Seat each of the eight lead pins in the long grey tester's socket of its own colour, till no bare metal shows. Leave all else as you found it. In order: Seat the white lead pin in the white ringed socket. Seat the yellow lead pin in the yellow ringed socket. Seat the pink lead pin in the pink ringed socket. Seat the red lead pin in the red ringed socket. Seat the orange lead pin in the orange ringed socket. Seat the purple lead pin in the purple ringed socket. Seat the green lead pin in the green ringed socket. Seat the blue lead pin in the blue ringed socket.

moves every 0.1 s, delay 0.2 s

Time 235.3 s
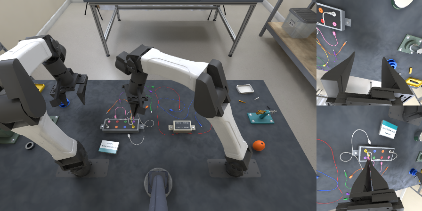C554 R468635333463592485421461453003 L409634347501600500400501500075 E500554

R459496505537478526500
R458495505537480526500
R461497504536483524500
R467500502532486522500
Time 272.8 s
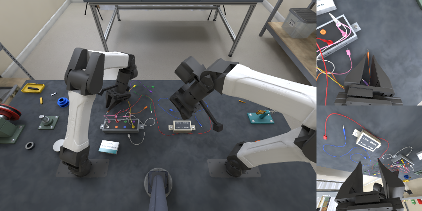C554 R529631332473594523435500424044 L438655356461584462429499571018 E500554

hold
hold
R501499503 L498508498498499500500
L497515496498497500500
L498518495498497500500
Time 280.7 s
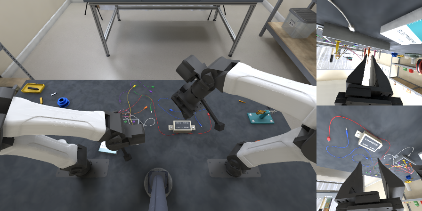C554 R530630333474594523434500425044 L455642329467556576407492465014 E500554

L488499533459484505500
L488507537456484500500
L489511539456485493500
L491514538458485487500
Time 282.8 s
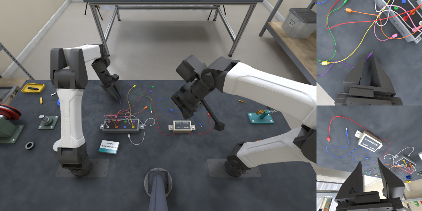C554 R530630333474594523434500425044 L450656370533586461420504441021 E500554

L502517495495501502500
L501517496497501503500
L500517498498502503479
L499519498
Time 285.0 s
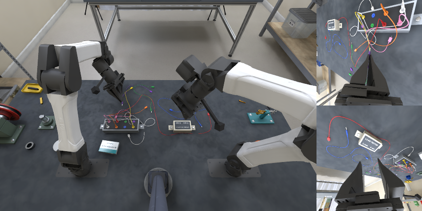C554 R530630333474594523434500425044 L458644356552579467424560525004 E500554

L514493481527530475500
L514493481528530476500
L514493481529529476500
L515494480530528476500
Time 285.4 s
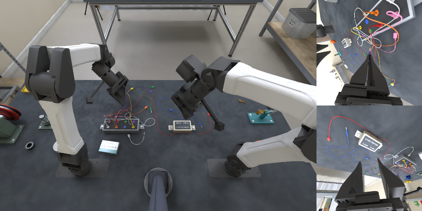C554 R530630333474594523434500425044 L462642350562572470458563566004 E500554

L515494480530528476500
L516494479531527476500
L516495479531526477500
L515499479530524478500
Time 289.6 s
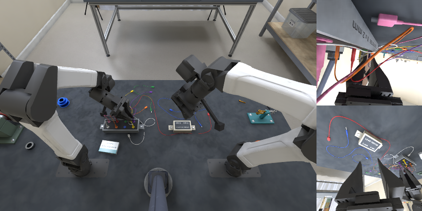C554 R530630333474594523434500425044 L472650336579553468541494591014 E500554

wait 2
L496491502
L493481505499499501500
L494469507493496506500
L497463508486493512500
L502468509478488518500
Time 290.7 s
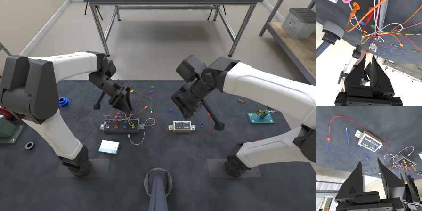C554 R530630333474594523434500425044 L472638340572560464521532593018 E500554

L513508510471478529500
L513509509473477529500
L513511509474477530500
L513511510475475530500
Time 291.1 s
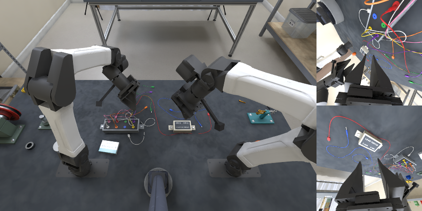C554 R530630333474594523434500425044 L476640344561568459483562577018 E500554

L514511510476475531500
L515510511478474531500
L516510512480473531500
L516511513482472532500
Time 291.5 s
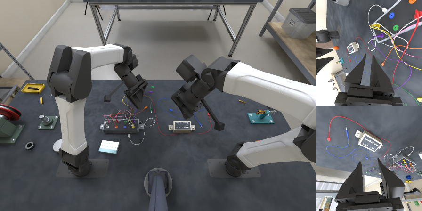C554 R530630333474594523434500425044 L481643347549575455441567546018 E500554

L516512513484471532500
L516514513486470532500
L516515513487470531500
L516517513489471529500
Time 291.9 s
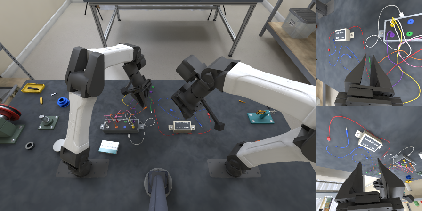C554 R530630333474594523434500425044 L486646352537581455411545509018 E500554

L514519511490474526500
L510520508492479522500
L506519504493485518500
L503516502495490513500
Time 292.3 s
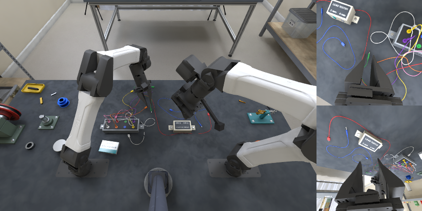C554 R530630333474594523434500425044 L491651356526585455404515475018 E500554

L501512501496494509500
hold
hold
hold
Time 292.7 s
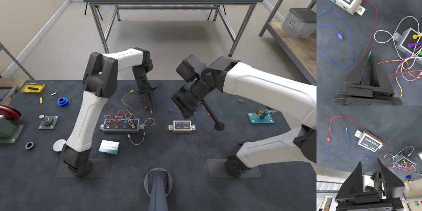C554 R530630333474594523434500425044 L491655356521586453406504465018 E500554

L500510497498500502500
L500516495497500503500
L499519494
L498518493497501503500
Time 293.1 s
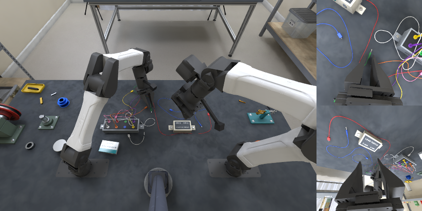C554 R530630333474594523434500425044 L492656356520585452406503465018 E500554

L497519495498501504500
L497520497499502505482
L496521498
L496522499
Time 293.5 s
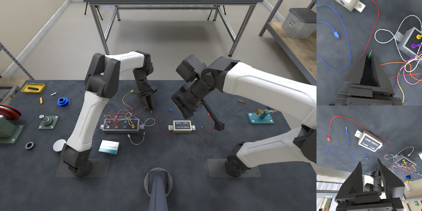C554 R530630333474594523434500425044 L491659355519585451406501465016 E500554

L497522499500502504500
hold
hold
hold
hold
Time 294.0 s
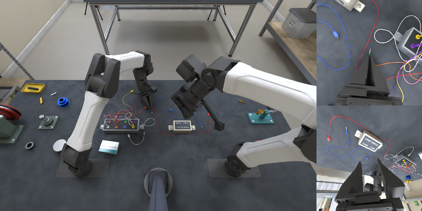C554 R530630333474594523434500425044 L491659355519585451406501465004 E500554

hold
L499504500504502502500
L500487501509503501500
L496472498518507504500
L491460495527511507500
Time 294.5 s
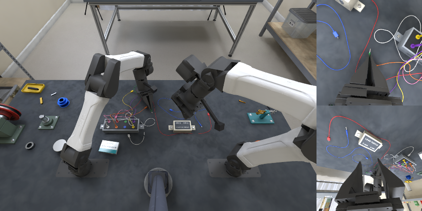C554 R530630333474594523434500425044 L491658355518586452406500466004 E500554

L481459490533516512500
L472466485536518517500
L466477481539517519500
L466484480541515517500
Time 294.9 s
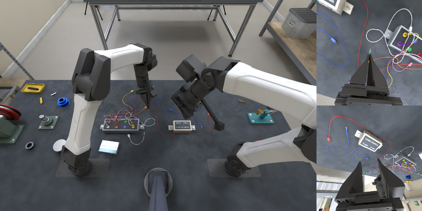C554 R530630333474594523434500425044 L486646352500598481402497482004 E500554

L469486481544512512500
L472485481545510507500
L472484480546508503500
L471486478546506499500
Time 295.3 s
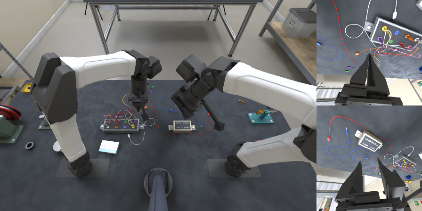C554 R530630333474594523434500425044 L476641345485594532401486493004 E500554

L471493479544504496500
L473501482538502493500
L480512488529501493500
L487518492521501494500
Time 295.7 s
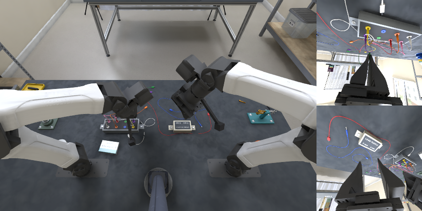C554 R530630333474594523434500425044 L467638338490566574400493493004 E500554

L493519496513500496500
L496514498508500498500
L498508500
hold
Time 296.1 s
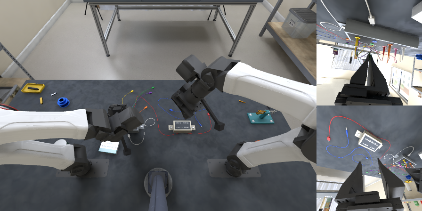C554 R530630333474594523434500425044 L464644336493552585400499493004 E500554

hold
hold
hold
L498503501501500501500
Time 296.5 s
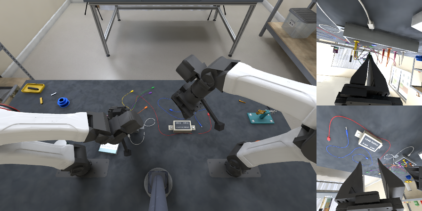C554 R530630333474594523434500425044 L464644336494551586400500493004 E500554

L497506501500499502500
L497507500499499503500
L497508499498499503500
L497507499498498502500
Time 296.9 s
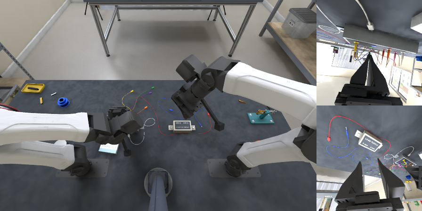C554 R530630333474594523434500425044 L463646336493552585400498493004 E500554

L496507499499498501500
L496507498499497501500
L495507498499497501500
L495506499500497500500
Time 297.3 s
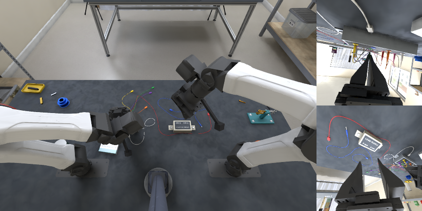C554 R530630333474594523434500425044 L463646336491551585400499490004 E500554

L495505500500497501500
L495505500
hold
hold
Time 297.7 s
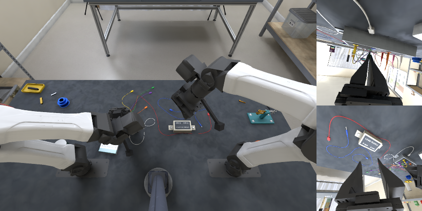C554 R530630333474594523434500425044 L463647336490551585401501488004 E500554

L496504500500499502500
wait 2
L498507497498501504500
L499511495496503505500
L495518491493504507500
L490525487491503507500
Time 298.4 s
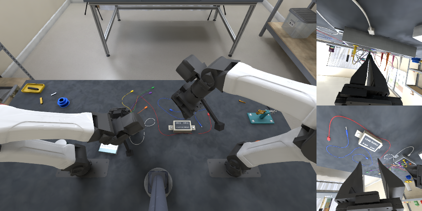C554 R530630333474594523434500425044 L464647336490551585401500488004 E500554

L488530484489503507500
L485533482487503508500
L485531482
hold
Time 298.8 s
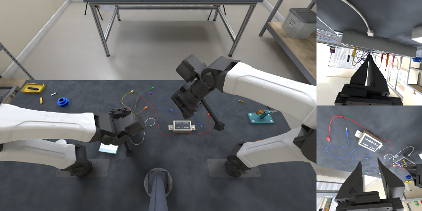C554 R530630333474594523434500425044 L464649336490552585401499489004 E500554

hold
L491515491493501505510
L496504498499501501500
L498500500500501500500
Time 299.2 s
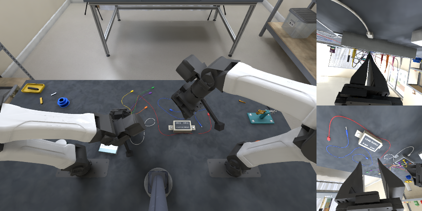C554 R530630333474594523434500425044 L464649336490551585401499489005 E500554

hold
hold
hold
hold
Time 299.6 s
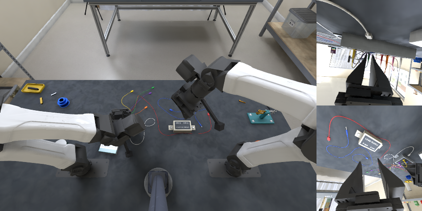C554 R530630333474594523434500425044 L463649336490551586401498490014 E500554

hold
R504502502497503496470 L501493498500500500500
R508506503492505493500 L501482496
R516515504484508487500 L500465495496501502500
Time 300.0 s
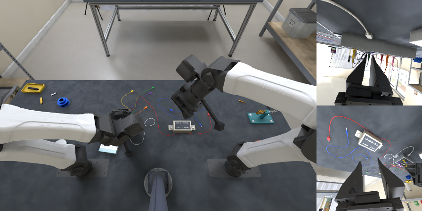C554 R530631333475594522434500425034 L463649336490551585401498490014 E500554

R523524505476510482500 L500453496491503504500
R528530505469513477500 L494457503480506509500
R531532504464515475500 L486470510470510514531
R532532504463515475500 L480482517464515513500
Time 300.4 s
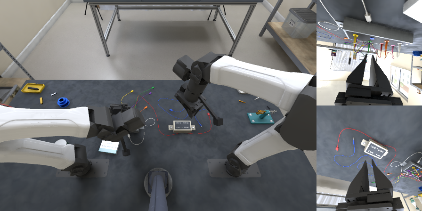C554 R537638334495600500426497432014 L463637335489559580401491494014 E500554

R530531503464515478500 L480489519463520509500
R523529503471513483500 L481491520467523502500
R516527501478511488500 L483491520473523496500
R508522501487507493500 L486492517480520493500
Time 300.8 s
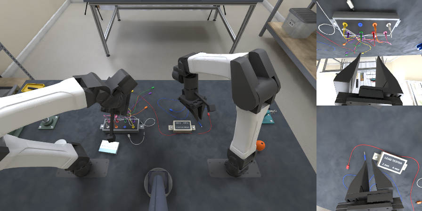C554 R547649335518590460415493447014 L456632341494585552404481520045 E500554

R504518502493505496500 L490493514487516492500
R501511501 L493495509492511493500
L497496506495507495500
R499504502
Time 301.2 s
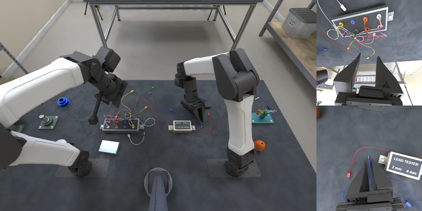C554 R549655335521584449412494453014 L452631346510593535410494542045 E500554

hold
hold
hold
R501507500499501499500
R503511498
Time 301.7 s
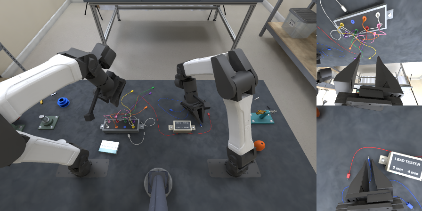C554 R549655335521583449412494453014 L452630346513594532411497545045 E500554

R504514497499502499500
R504514497499502498500
R503515500500501499500
R501515502501501499485
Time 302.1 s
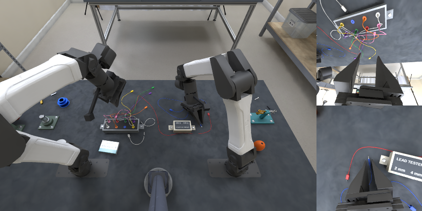C554 R550658335521583449412494453014 L452630346513594532411497545045 E500554

R500514503502501500500
R500515504
hold
hold
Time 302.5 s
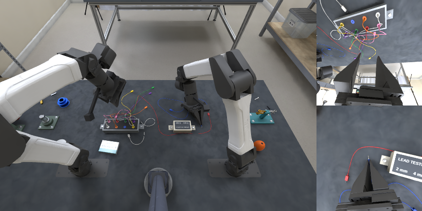C554 R550658335521583449412494453003 L452630346513594532411497545045 E500554

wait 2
R497497503504499500500
R492479503507497500500
R481463504516493501500
R466455506525488504500
R446461508534485508500
R430472507537484512500
R423481501537484515500
